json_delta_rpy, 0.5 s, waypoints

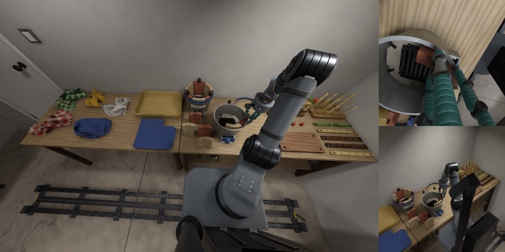R 527 -188 214, 6 9 -99, -49 -87 -11, 44. Base. Camera 10 173 900, 54 3 -84, 6 -100 0

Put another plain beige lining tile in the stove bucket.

{"arm": {"position": {"x": -1.0, "y": -1.2, "z": 32.0}, "rotation": {"roll": 0.0, "pitch": 0.4, "yaw": -0.2}}, "base": {"forward": 0.0, "left": -0.6, "turn_left": 0.0}}
